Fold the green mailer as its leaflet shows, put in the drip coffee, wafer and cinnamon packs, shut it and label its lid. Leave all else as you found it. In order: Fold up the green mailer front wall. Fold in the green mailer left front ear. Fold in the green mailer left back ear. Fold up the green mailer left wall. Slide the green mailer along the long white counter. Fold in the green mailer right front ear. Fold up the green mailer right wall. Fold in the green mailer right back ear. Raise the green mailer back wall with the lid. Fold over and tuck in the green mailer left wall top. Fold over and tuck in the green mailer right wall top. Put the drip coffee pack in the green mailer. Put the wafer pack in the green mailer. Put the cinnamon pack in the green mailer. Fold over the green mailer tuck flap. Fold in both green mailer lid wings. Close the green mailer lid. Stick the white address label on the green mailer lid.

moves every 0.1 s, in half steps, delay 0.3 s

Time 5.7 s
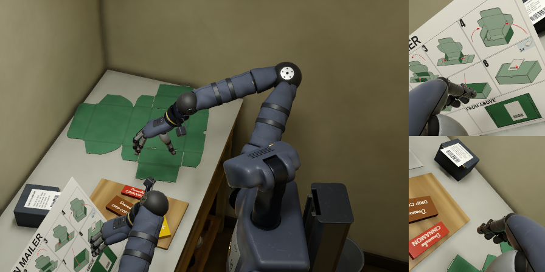C543 R467832592500600500400500500096t515488623i521606624m504606625r487607622l472604602e567765609 L447828494500600500600500500096t515512623i521394624m504394625r487393622l472396602e459807420

hold
R500496500 L500496500
R500488500e500488500 L500488500e500488500
R500478500e500476500 L500478500e500476500
R500468500e500464500 L500468500e500466500
R501458498e500462500 L501458498e500460500
R500448500e503460499 L501448498e499454502
R500450500e503462499 L500450500e499456502
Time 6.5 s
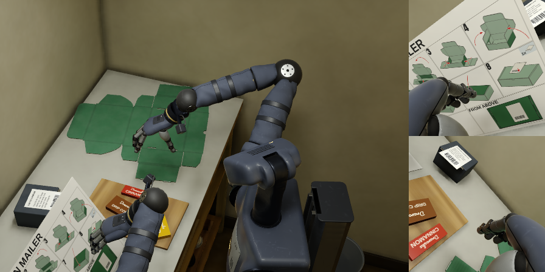C543 R466828592500600500400500500096t515488623i521606624m504606625r487607622l472604602e567763609 L447825494500600500600500500096t515512623i521394624m504394625r487393622l472396602e459805420

R500456500e502462501 L500458500e499458502
R500460500e500460500 L500460500e500460500
R500462500e500460500 L500462500e500462500
R501462498e500460500 L500462500e500462500
R501462498e500460500 L501462498e500462500
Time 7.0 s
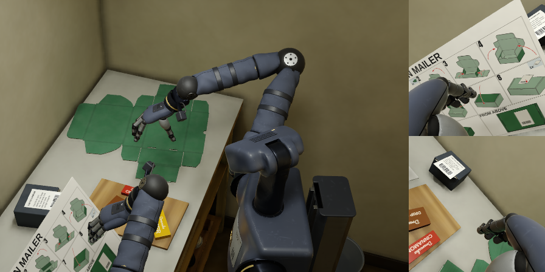C543 R467816592500600500400500500096t515488623i521606624m504606625r487607622l472604602e568752609 L447812494500600500600500500096t515512623i521394624m504394625r487393622l472396602e459793420

R500460500e500460500 L501460498e500460500
R500460500e500460500 L500460500e500460500
R500460500e500460500 L500460500e500458500
R501462498e500460500 L500462500e500460500
R500462500e500460500 L500462500e500462500
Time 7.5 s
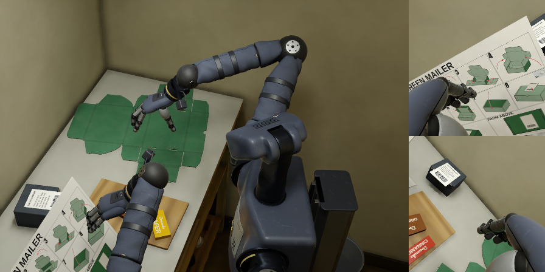C543 R467804592500600500400500500096t515488623i521606624m504606625r487607622l472604602e568739609 L447800494500600500600500500096t515512623i521394624m504394625r487393622l472396602e459780420

R500460500e500460500 L500460500e500462500
R500460500e500460500 L500460500e500460500
R500460500e500460500 L500460500e500460500
R500460500e500460500 L501460498e500460500
R501462498e500460500 L501462498e500462500
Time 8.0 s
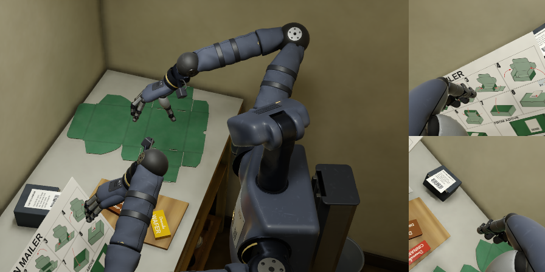C543 R467794592500600500400500500096t515488623i521606624m504606625r487607622l472604602e568730609 L447790494500600500600500500096t515512623i521394624m504394625r487393622l472396602e459772420

R501462498e500460500 L500464500e500462500
R500468500e497460501 L500468500e500464500
R500478500e497466501 L500476500e499472497
R500490500e497482501
hold
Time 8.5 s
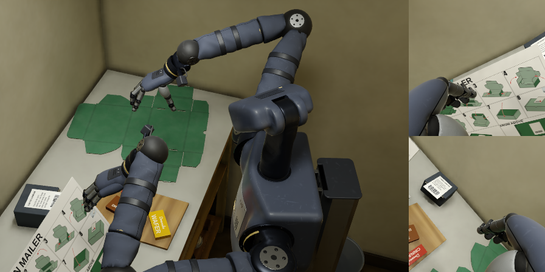C543 R467783592500600500400500500096t515488623i521606624m504606625r487607622l472604602e567717609 L447779494500600500600500500096t515512623i521394624m504394625r487393622l472396602e459759420

L500498500
hold
hold
hold
E510502
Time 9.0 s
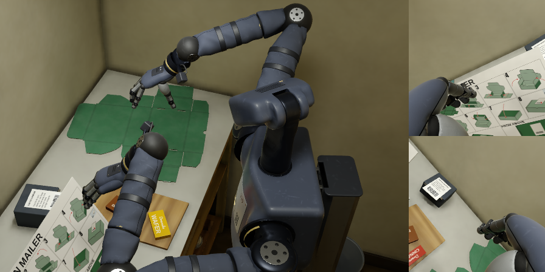C543 R467782592500600500400500500096t515488623i521606624m504606625r487607622l472604602e567715609 L447778494500600500600500500096t515512623i521394624m504394625r487393622l472396602e459757420

E533505
E565511
E598516
E624521
E641523
E646524
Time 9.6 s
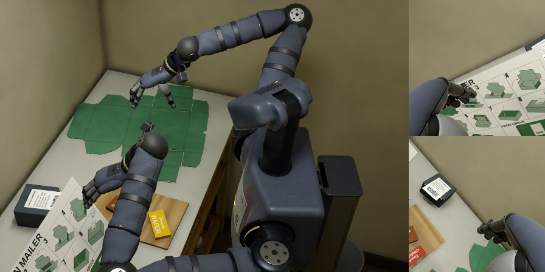C543 R467782592500600500400500500096t515488623i521606624m504606625r487607622l472604602e567715609 L447778494500600500600500500096t515512623i521394624m504394625r487393622l472396602e459757420

E640523
E621520
E592515
E556509
hold
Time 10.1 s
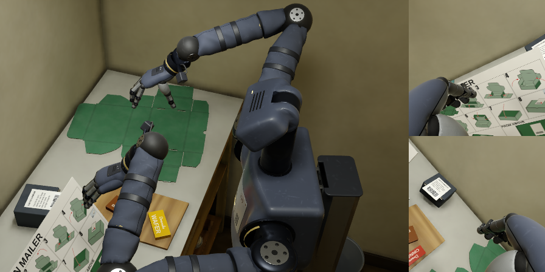C543 R467782592500600500400500500096t515488623i521606624m504606625r487607622l472604602e567715609 L447778494500600500600500500096t515512623i521394624m504394625r487393622l472396602e459757420

hold
hold
hold
hold
hold
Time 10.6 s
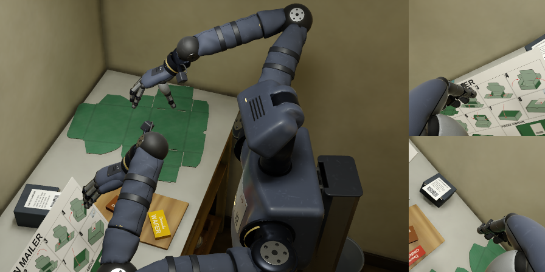C543 R467782592500600500400500500096t515488623i521606624m504606625r487607622l472604602e567715609 L447778494500600500600500500096t515512623i521394624m504394625r487393622l472396602e459757420

hold
Ri499500500m500495500r500499500
Ri497500500m500471496r500482501l500495503
Ri495500500m501447477r501452490l503467506
Rm502448460r502438461l507440489
Ri497500500m502470456r502458450l507444460
Rr501484463l502472455
Rm500499489r501498482l501495473
Rm500500497l501501492
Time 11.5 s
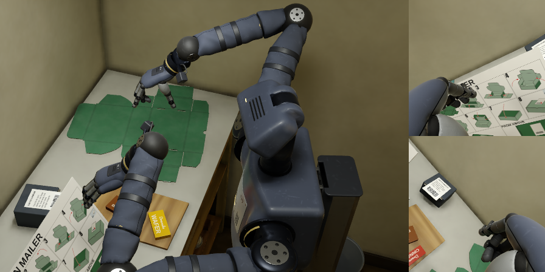C543 R467782592500600500400500500076t515488623i517604624m505553602r488556608l476567607e567715609 L447778494500600500600500500096t515512623i521394624m504394625r487393622l472396602e459757420

Rr500500495l501500498
Rr500500498l501500498
R498504498500496498500l500500498
R495510493502492498500e488510515
R493516491502490498500r500501499l500500499e484518520
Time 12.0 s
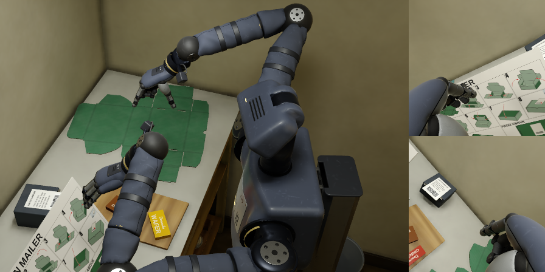C543 R467782592500600500400500500072t515488623i515605624m506544575r490540568l479538563e567715609 L447778494500600500600500500096t515512623i521394624m504394625r487393622l472396602e459757420

R489520489502486496500e477524526
R487524487505482494500l500501499e471532531
R486528482507480495500e464540537
R482532480506478497500e460548540
R478534478506474499500e456558542
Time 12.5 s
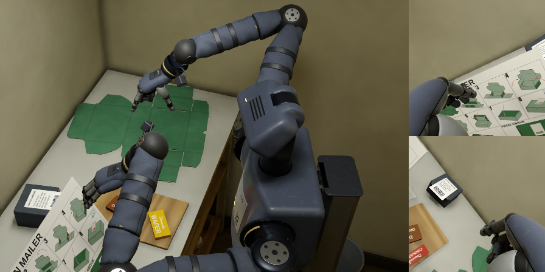C543 R465786590503600502401503490072t515488623i515605624m506544574r490540566l479538560e562720615 L447778494500600500600500500096t515512623i521394624m504394625r487393622l472396602e459757420

R476538475506474499500e450564539
R475540473506474499500e448572537
R473540473506474501500e448584535
R471540471506474503500e445590529
R471540469506474505500e444596520
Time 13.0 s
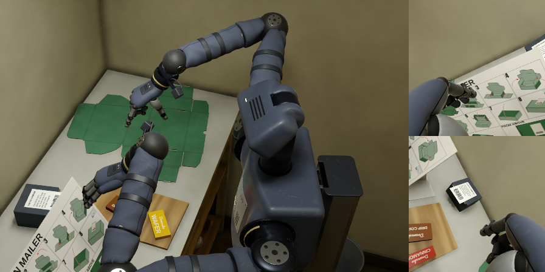C543 R460794585504600508405506471072t515488623i515605624m506544574r490540566l479539560e552732623 L447778494500600500600500500096t515512623i521394624m504394625r487393622l472396602e459757420

R471540467505478507500
R469538467505480507500
R469538469503482506500e454614497
R469538469501486508500e459606488
R473538471501490506500e464604480
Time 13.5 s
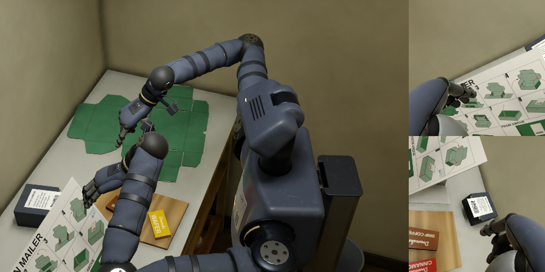C543 R451806577498599515415506448072t515488623i515605624m506544574r490540566l479539560e534764630 L447778494500600500600500500096t515512623i521394624m504394625r487393622l472396602e459757420

R477534471501492506500e467608470
R479534472499496506500e472604463
R481534474500498504500e476598457
R484532478500500502500e483590454
R488532481498500502500e489582451
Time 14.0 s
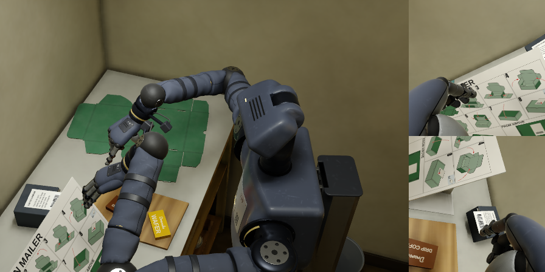C543 R443816569491598515421502439072t515488623i515605624m506544574r490541566l479539560e525793624 L447778494500600500600500500096t515512623i521394624m504394625r487393622l472396602e459757420

R492530481498502502500e491574451
R496528483498504500500e493564453
R497524486498504498500e495554455
R497522488498504498500e496544459
R499520490498502498500e500536464
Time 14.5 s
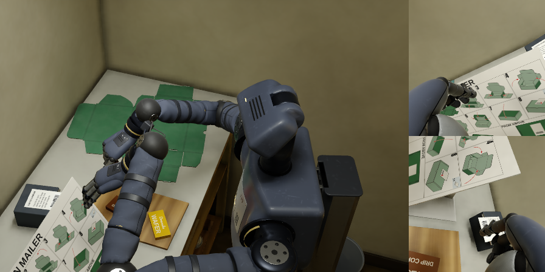C543 R440825563489599513420499440072t515488623i515605624m506544574r490540566l479539560e521814611 L447778494500600500600500500096t515512623i521394624m504394625r487393622l472396602e459757420

R501516492498502498500e499528472
R501512494e500520480
R500506496e499512488
R500502498500502500500
hold
